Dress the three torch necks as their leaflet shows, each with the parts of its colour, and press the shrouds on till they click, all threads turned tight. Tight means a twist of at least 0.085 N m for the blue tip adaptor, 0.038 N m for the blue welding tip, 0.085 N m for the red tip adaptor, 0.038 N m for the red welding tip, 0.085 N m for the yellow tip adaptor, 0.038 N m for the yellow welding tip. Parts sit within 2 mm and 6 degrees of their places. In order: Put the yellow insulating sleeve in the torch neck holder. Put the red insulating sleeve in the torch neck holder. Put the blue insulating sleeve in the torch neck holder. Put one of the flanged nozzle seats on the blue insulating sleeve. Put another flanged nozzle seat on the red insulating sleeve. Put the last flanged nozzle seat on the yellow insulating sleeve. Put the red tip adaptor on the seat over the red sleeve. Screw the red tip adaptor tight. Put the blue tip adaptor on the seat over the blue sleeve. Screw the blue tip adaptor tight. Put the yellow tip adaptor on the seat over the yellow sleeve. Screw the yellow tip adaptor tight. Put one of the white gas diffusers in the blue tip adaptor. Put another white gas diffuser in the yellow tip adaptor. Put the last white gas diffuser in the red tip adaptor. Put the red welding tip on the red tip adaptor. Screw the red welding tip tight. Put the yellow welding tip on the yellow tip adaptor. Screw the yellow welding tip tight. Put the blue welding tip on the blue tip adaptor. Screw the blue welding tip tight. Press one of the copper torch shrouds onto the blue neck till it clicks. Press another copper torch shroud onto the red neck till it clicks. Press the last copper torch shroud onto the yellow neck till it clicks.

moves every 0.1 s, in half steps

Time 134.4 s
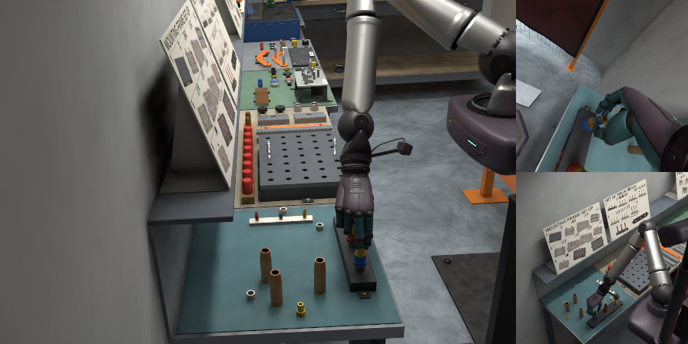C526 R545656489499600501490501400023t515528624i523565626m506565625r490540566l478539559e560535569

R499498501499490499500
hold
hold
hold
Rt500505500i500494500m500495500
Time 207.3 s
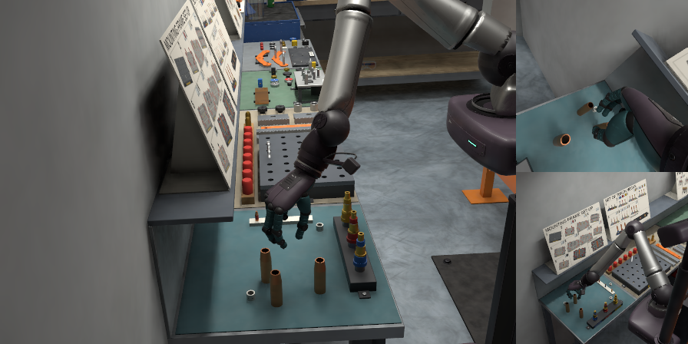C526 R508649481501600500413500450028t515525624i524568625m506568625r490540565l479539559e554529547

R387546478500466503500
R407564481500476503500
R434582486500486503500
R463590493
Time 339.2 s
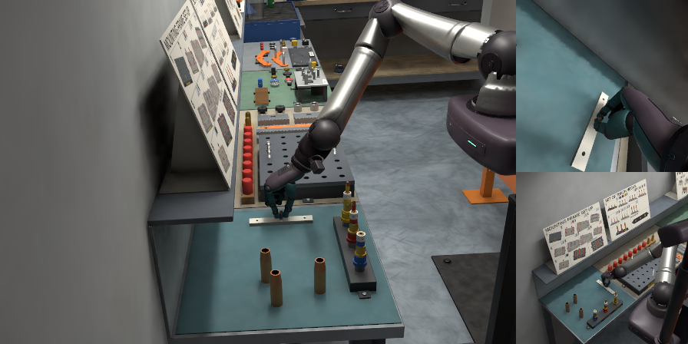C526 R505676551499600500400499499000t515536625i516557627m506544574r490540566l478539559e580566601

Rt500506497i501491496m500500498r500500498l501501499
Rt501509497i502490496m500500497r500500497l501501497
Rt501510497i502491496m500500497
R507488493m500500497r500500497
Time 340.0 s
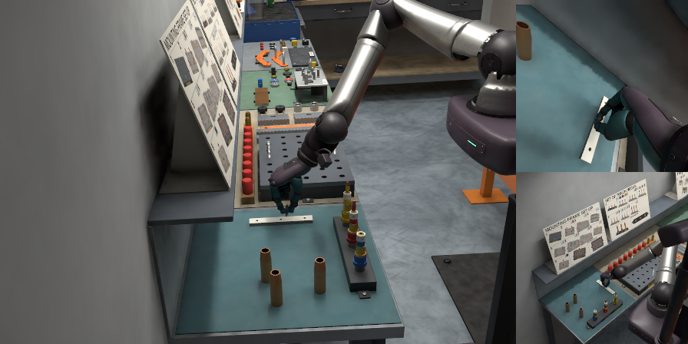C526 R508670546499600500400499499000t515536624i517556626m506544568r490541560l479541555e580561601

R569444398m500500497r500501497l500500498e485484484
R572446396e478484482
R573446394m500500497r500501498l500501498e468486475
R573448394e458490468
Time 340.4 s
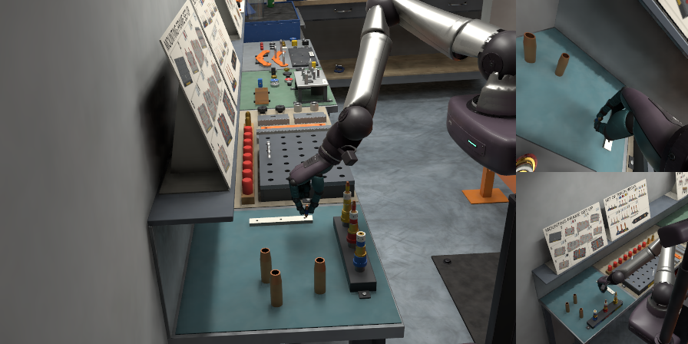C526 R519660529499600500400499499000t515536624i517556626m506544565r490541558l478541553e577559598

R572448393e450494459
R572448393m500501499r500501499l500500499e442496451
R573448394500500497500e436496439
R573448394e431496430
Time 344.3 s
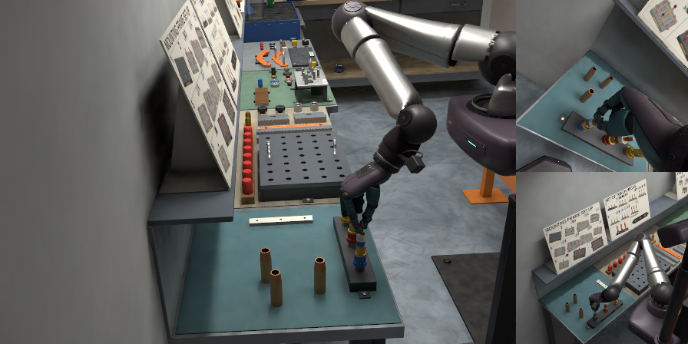C526 R545648489504600497400504499000t509540625i523552626m506545569r490542561l478541555e552562573

Rt508506498i496493497
Rt508507498
Rt508508497i497492496m500500501
Rt508509497
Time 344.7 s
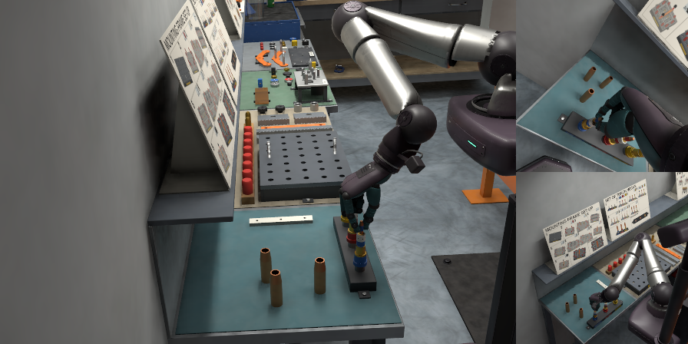C526 R545649489504600497400504499000t512538625i519555626m506545569r490542561l478541556e552562573

Ri499490497
hold
Rt504497500i499502500
Rt504495500i499505500
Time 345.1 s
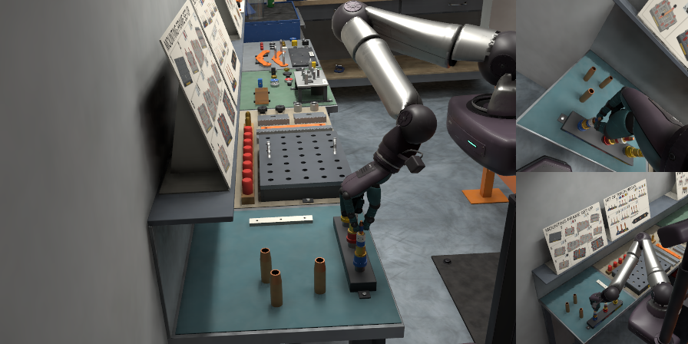C526 R545649490504600497400504499000t515536625i517556626m506545570r490542561l478541556e552562573

Rt502495500
Rt496498500i504503500
Rt490501500i508499500
Rt488505500i510495500
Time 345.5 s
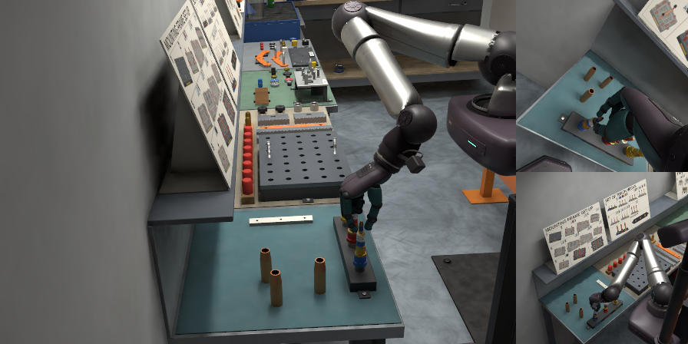C526 R545649489504600497400504499006t515532625i518560626m506545570r490542561l478541556e552562573

Rt492506499i507494499
Rt499507499i501493498
Rt506509499i496491498
Rt509510499i495490498
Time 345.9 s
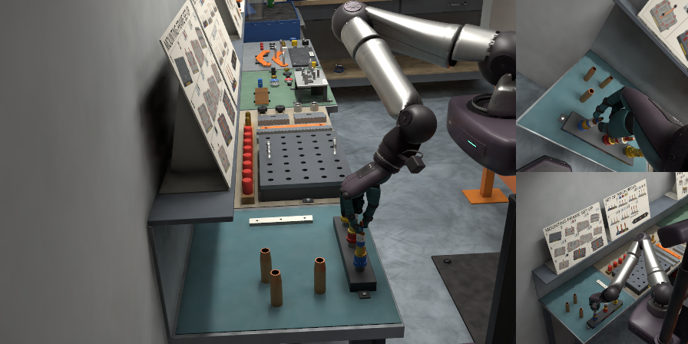C526 R545649489504600497400504499000t507540624i525553625m506545570r490542561l478541556e552562573

Rt508505500i496493499
Rt508504499
Ri497494497
Rt508506498i497494497
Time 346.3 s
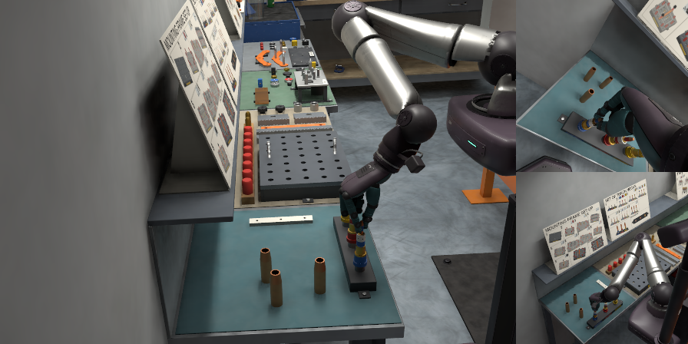C526 R545648489504600497400504499000t509539625i522552626m506545570r490542561l478541556e552562573

Rt509507498i497493497
Rt509508497i497493497
Rt509509497
Rt509510497
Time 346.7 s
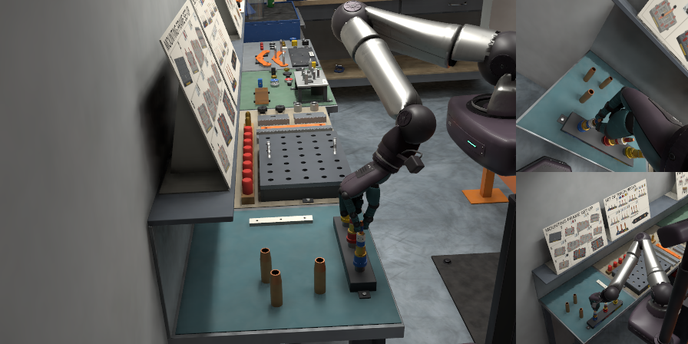C526 R544648489503600497400503499000t511536625i519553626m506545570r490542561l478541556e552562573

hold
Rt505500500i498504500
Rt504497499i498507500
Ri498507500
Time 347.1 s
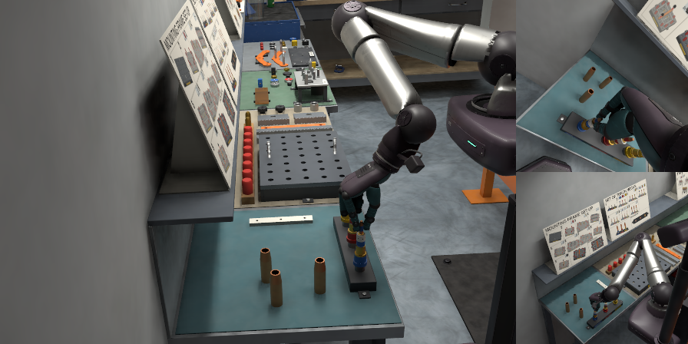C526 R545648490504600497400504499001t515534625i516555626m506545570r490542561l478541556e552562573

Rt499498499i502505499
Rt493500500i507503499
Rt489503501i510499499
Rt490505500i509496499
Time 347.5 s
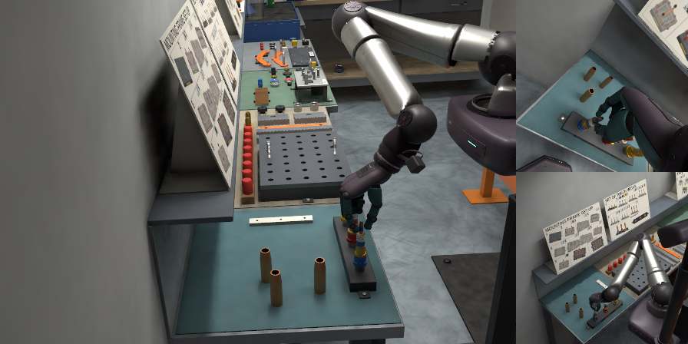C526 R545649489504600497400504499004t513533624i520558626m506545570r490542561l478541556e552562573

Rt496507500i503494500
Rt503509499i498492498
Rt508510499i495490498
Rt509506499i495493498
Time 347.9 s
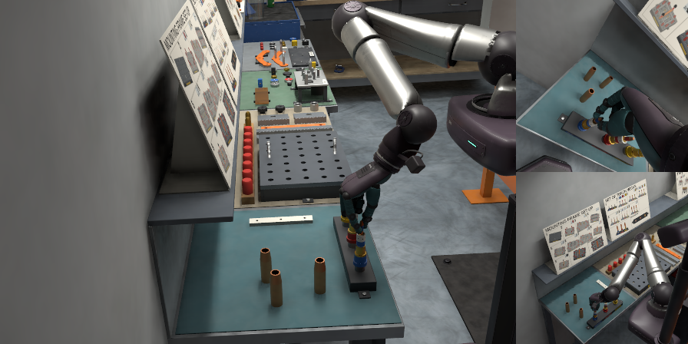C526 R545649489504600497400504499000t508541625i525552626m506545570r490542561l478541556e552562573

hold
R501500501t508504499
Rt508506498i498493497
Rt508507498i497493497
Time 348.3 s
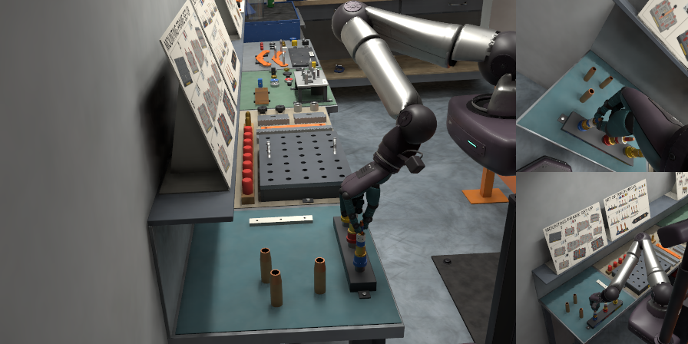C526 R545649489504600497400504499000t510539625i522553626m506545570r490542561l478541556e552562573

Rt508508497
Rt508508497i497492496
Rt508509497
hold
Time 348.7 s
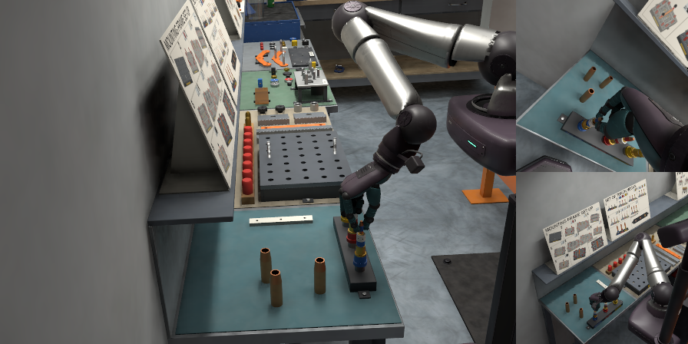C526 R545649489504600497400504499000t513537625i518555626m506545570r490542561l478541556e552562573

Rt504500500i498501500
Rt503497500i498503500
Rt503495500i498505500
Rt501496500i501504500
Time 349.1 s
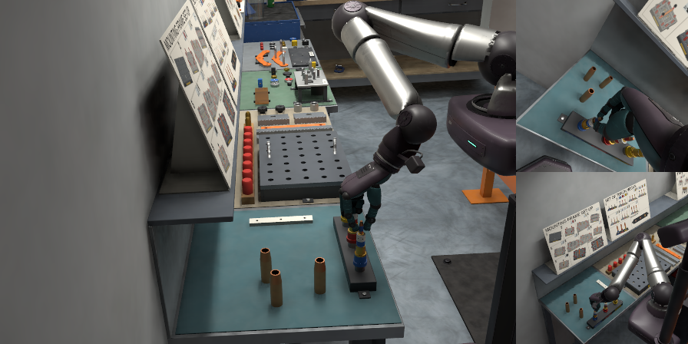C526 R545649490504600497400504499002t516535625i516557626m506545570r490542561l478541556e552562573

Rt495498500i505502500
Rt490502500i509498500
Rt489505500i510495500
Rt494507500i506494500
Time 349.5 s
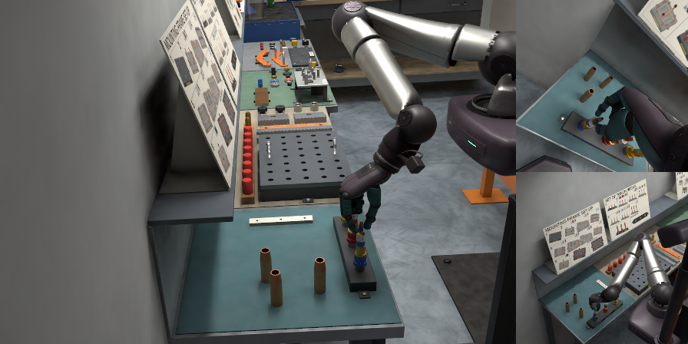C526 R545649489504600497400504499003t508534625i524558626m506545570r490542561l478541556e552562573

Rt501508499i500493499
Rt507510499i496490498
Rt509509498i495490497
Rt508505499i496494498
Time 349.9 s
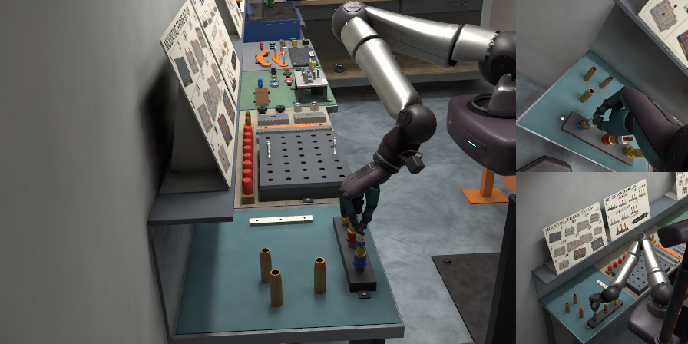C526 R545649489504600497400504499000t508540625i525552626m506545570r490542561l478541556e552562573

hold
Rt508505498i497494497
Rt508506498i497493497
Rt509507498i497493497
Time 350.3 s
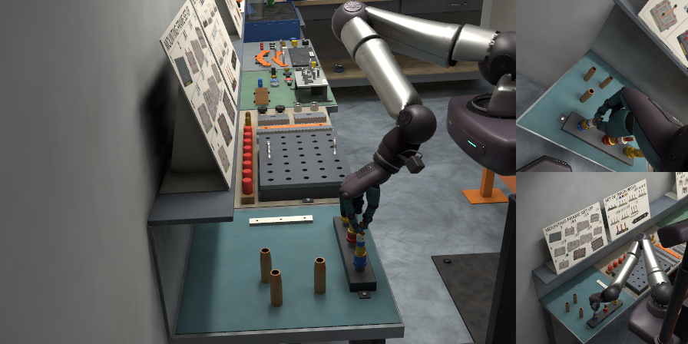C526 R545649489504600497400504499000t510538625i522553626m506545570r490542561l478541556e552562573

Rt509508497i497492497
Ri497491497
hold
hold
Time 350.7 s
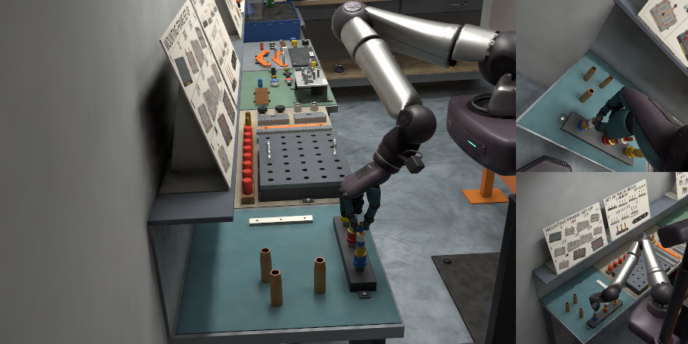C526 R545649490504600497400504499000t514536625i517555626m506545570r490542561l478541556e552562573

Rt503499500i499502500
Rt503496500i499505500
Rt502496500
Rt497497500i503503500
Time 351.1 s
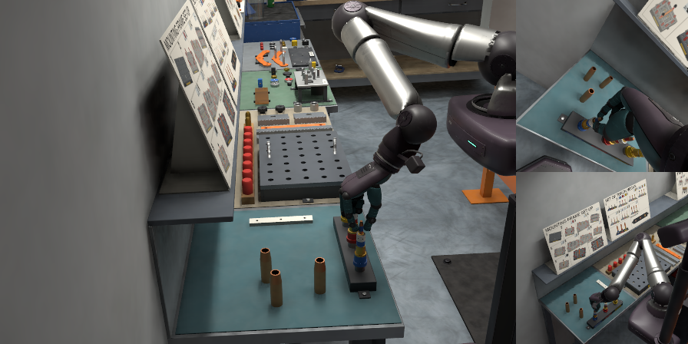C526 R545649489504600497400504499003t517533625i516558626m506545570r490542561l478541556e552562573

Rt492500500i508500500
Rt488504500i510497500
Rt491506500i508495500
Rt498507499i503493499
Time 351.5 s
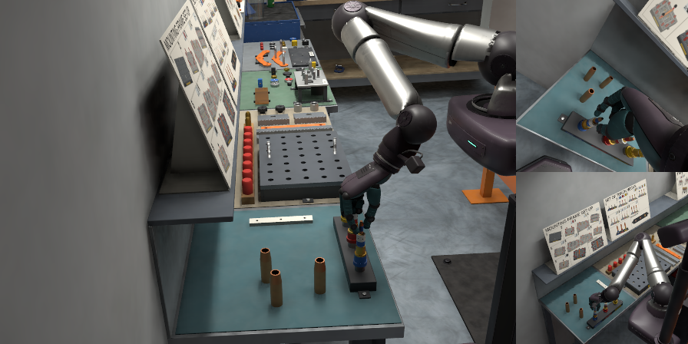C526 R545649489504600497400504499001t506535625i526557626m506545570r490542561l478541556e552562573

Rt505509499i498491498
Rt509510498i495490497
Rt508505499i495493498
Rt508504499i496494498
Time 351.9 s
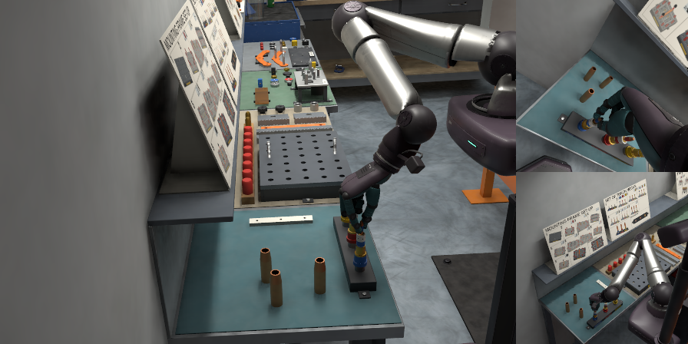C526 R545649489504600497400504499000t509541624i524552626m506545570r490542561l478541556e552562573

Rt508505499
Ri497493497
Rt508507498
Rt508508497i497492496
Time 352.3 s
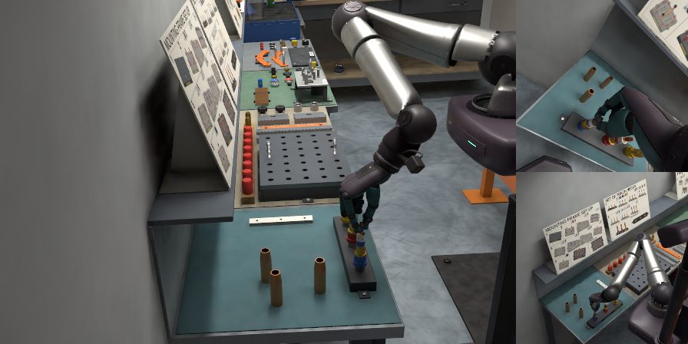C526 R545649489504600497400504499000t510538625i521554626m506545570r490542561l478541556e552562573

Rt508509497i497491497
Rt508509497
hold
Rt504499500i499501500
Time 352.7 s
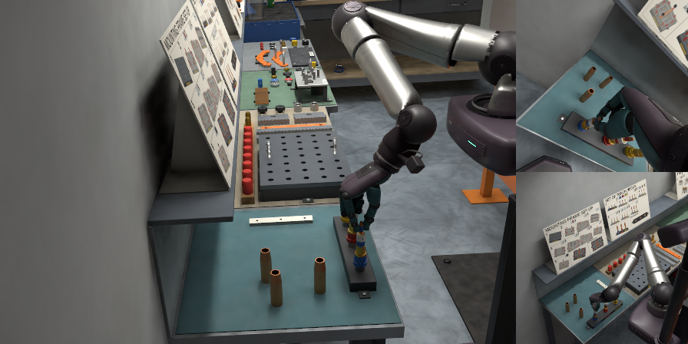C526 R545649490504600497400504499000t514536625i516555626m506545570r490542561l478541556e552562573

Rt503497500i499504500
Rt502496499i499505499
Rt499497499i501504499
Rt494499500i506501500
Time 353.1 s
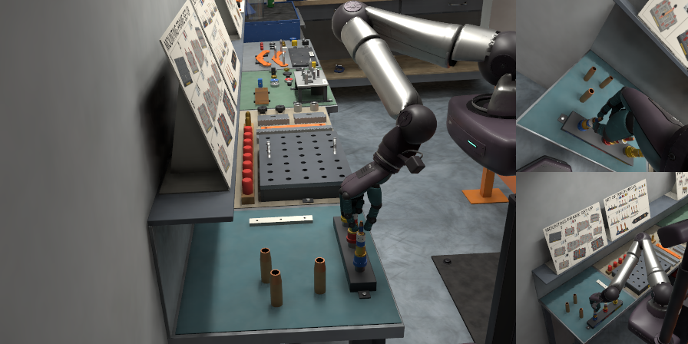C526 R545649489504600497400504499003t517533625i516558626m506545570r490542561l478541556e552562573

Rt490502500i510498500
Rt489505500i510495500
Rt495507500i505494500
Rt502508500i499492499
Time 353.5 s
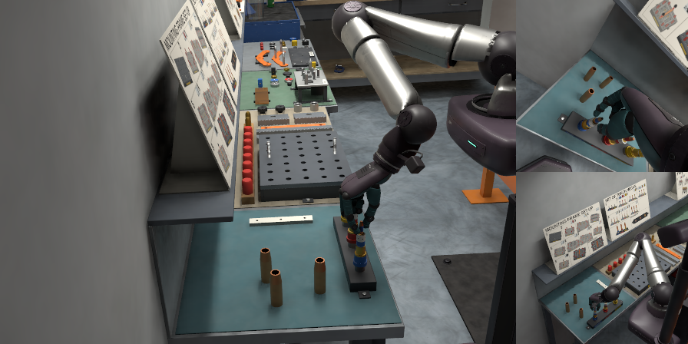C526 R545649489504600497400504499000t505536625i527556626m506545570r490542561l478541556e552562573

Rt508510499i495490498
Rt508509498i495490497
Rt508505499i496494498
hold
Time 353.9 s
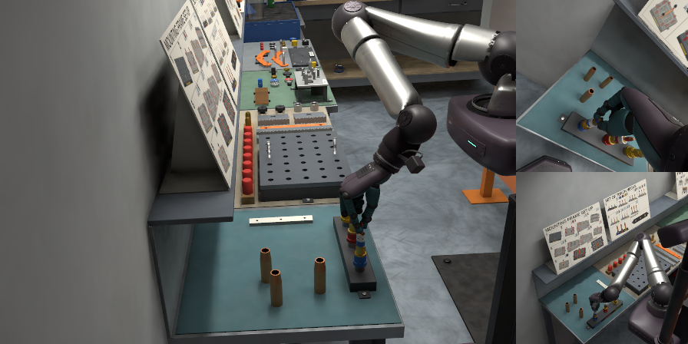C526 R545649489504600497400504499000t508541625i524552626m506545570r490542561l478541556e552562573

Ri497494497
Rt509506498i497493497
Rt509507497i497493496
Ri497492497
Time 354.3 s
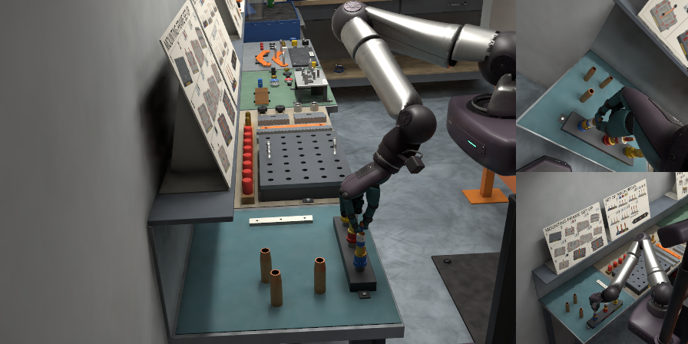C526 R545649489504600497400504499000t511538625i520554626m506545570r490542561l478541556e552562573

Rt508509497
hold
Rt507510497i500490497
Rt504497500i498502500
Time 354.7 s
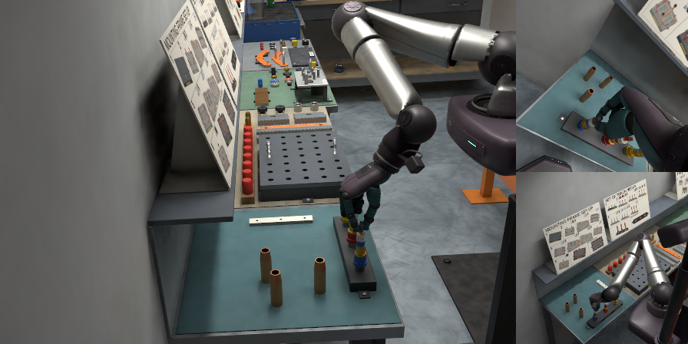C526 R545649490504600497400504499000t514537625i517555626m506545570r490542561l478541556e552562573

Rt503495500i498505500
Rt501495500
Rt496498500i504503500
Rt491501500i508499500
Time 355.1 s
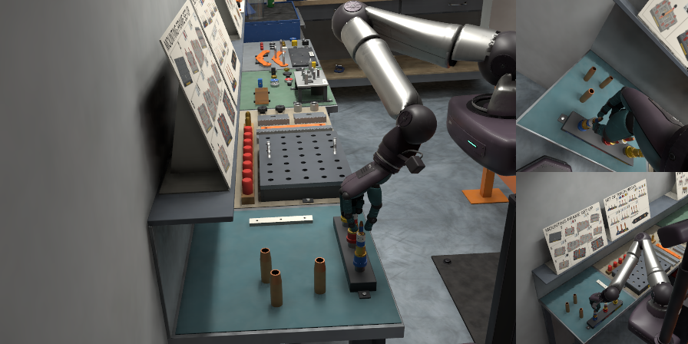C526 R545649489504600497400504499005t516532625i516559626m506545570r490542561l478541556e552562573

Rt489505500i510496500
Rt493506499i507494499
Rt499508499i502493498
Rt506509499i497491498
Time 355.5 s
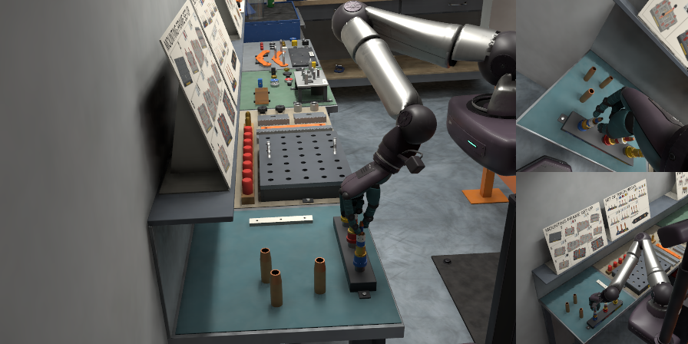C526 R545649489504600497400504499000t506538624i526554626m506545570r490542561l478541556e552562573

Rt508510499i495490498
Rt509505500i496494499
Rt508504499
Ri497494497
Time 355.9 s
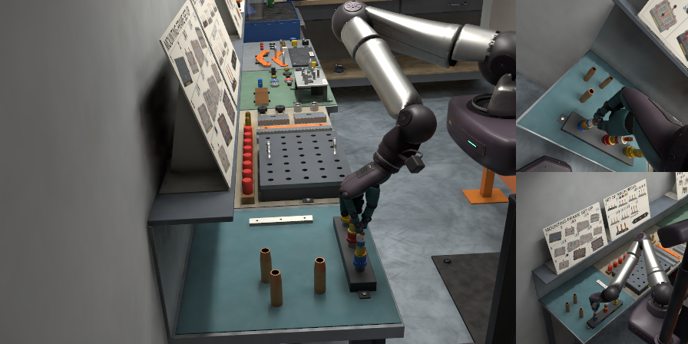C526 R545648489504600497400504499000t509540625i523552626m506545570r490542561l478541556e552562573

Rt509506498i497494497
Ri497494497
Rt509508497i497494497
Rt509509497i497493497
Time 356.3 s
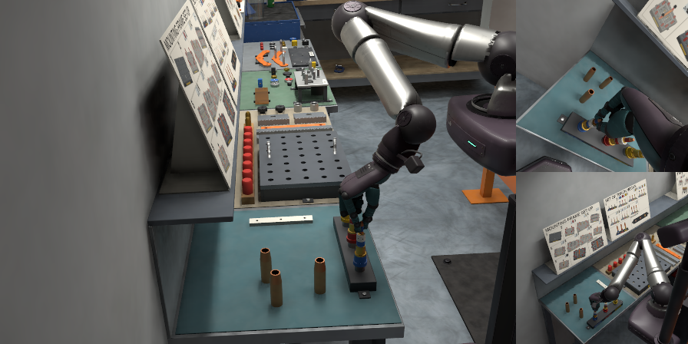C526 R544648489504600497400504499000t509538625i520552626m506545570r490542561l478541556e552562573

Rt510510497i498493497
Ri499493497
Rt506500500i499504500
Rt505497499i499507500
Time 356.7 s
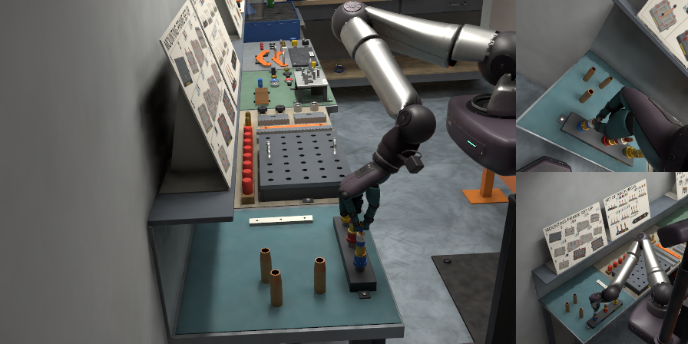C526 R544649490503600497400503499000t514535625i517553626m506545570r490542561l478541556e552562573

Rt503497499i499507500
Rt499498499i502505499
Rt492500500i506501500
Rt489503500i510497500
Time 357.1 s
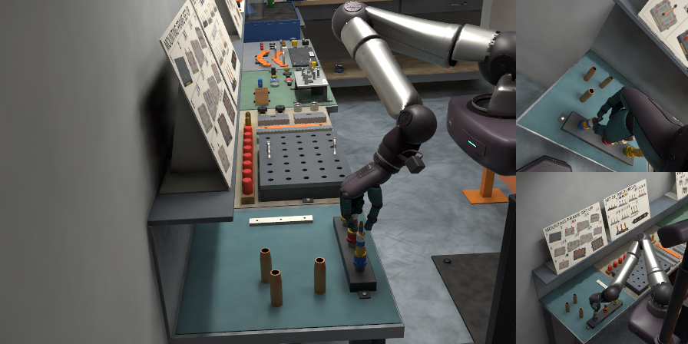C526 R545649489504600497400504499005t515532624i518560626m506545570r490542561l478541556e552562573

Rt490505500i509495500
Rt496507500i504494499
Rt503509499i498492498
Rt508510499i495490498
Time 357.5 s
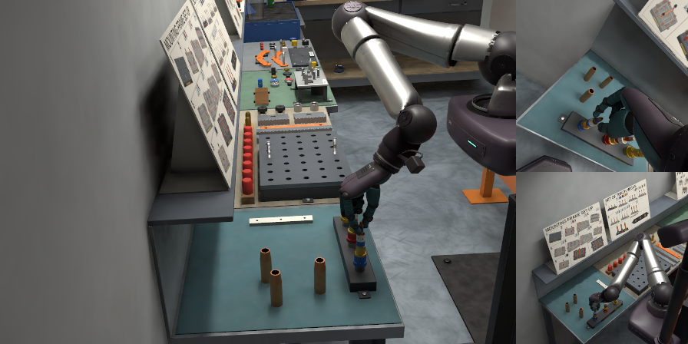C526 R545649489504600497400504499000t506539624i526553625m506545570r490542561l478541556e552562573

Rt509506499i495493498
hold
Rt508505499
Ri497494497
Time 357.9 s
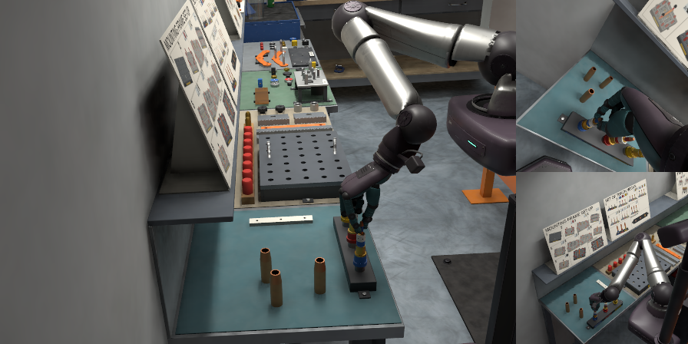C526 R545649489504600497400504499000t509539625i522553626m506545570r490542561l478541556e552562573

Rt508506498i497493497
Rt509507498i497492497
Rt509508497i498491497
Ri498491497
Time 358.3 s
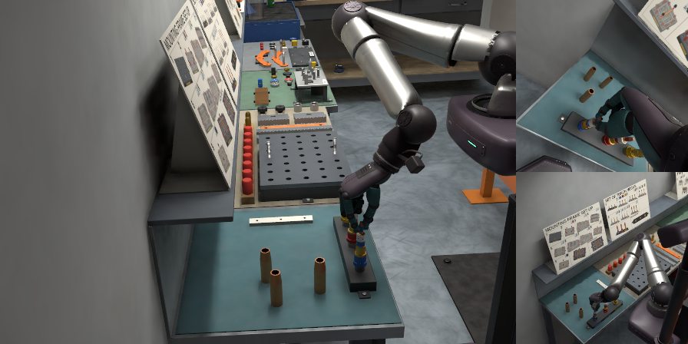C526 R545649489504600497400504499000t512537625i519555626m506545570r490542561l478541556e552562573

hold
Rt504499500i498500500
Rt503497500i499503500
Rt503495500i500505500
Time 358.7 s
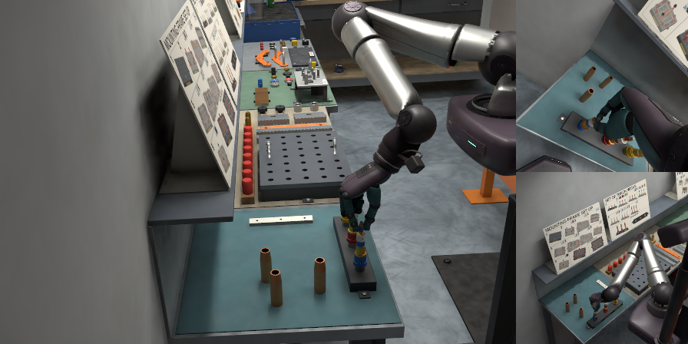C526 R545649490504600497400504499001t515535625i516556626m506545570r490542561l478541556e552562573

Rt500497499
Rt495499500i505502500
Rt490502500i509498500
Rt489505500i510495500
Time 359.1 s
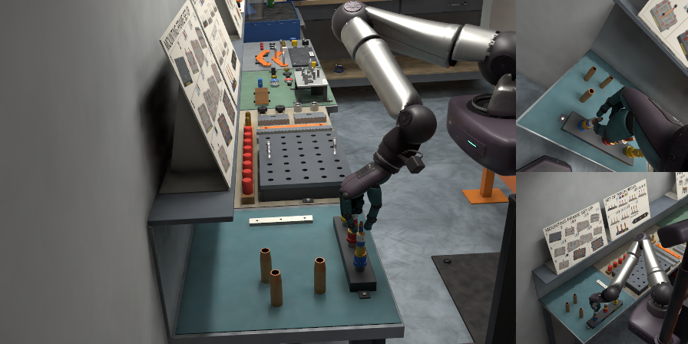C526 R545649489504600497400504499005t512532625i521559626m506545570r490542561l478541556e552562573

Rt493506499i506494499
Rt500508499i500493498
Rt507509499i496491498
Rt509509499i495490498
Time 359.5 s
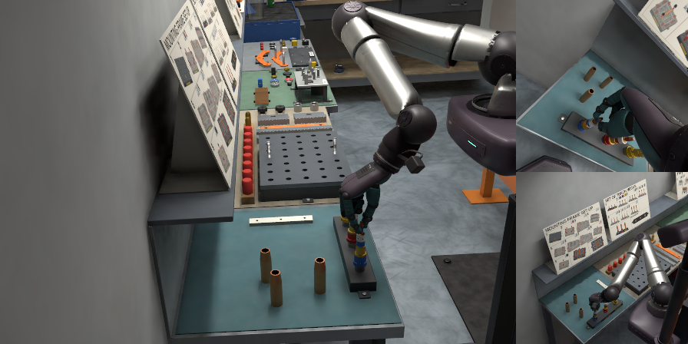C526 R545649489504600497400504499000t507540624i525552625m506545570r490542561l478541556e552562573

Rt508504500i496494499
Rt508504499
Rt508505499i497494497
Rt508506498
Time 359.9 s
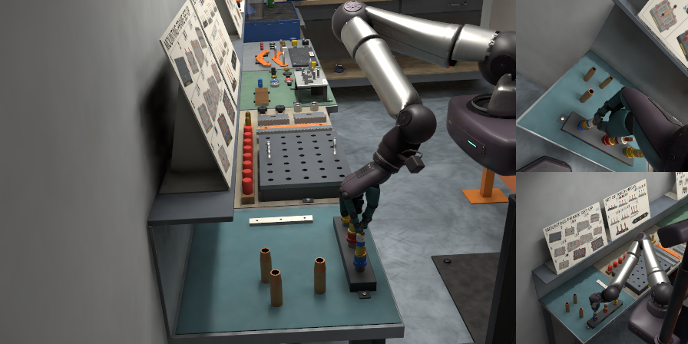C526 R545648489504600497400504499000t509539625i522553626m506545570r490542561l478541556e552562573

Rt509507497i497493496
Ri497492496
Rt509508497
Ri498491497
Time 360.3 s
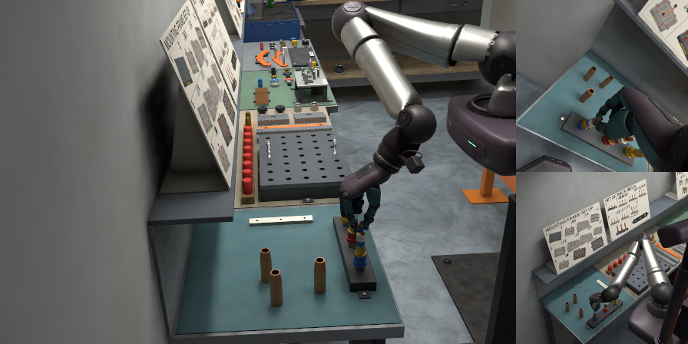C526 R545649489504600497400504499000t513537624i518555626m506545570r490542561l478541556e552562573

Rt507510497
Rt504498500i498502500
Rt503495500i499505500
hold
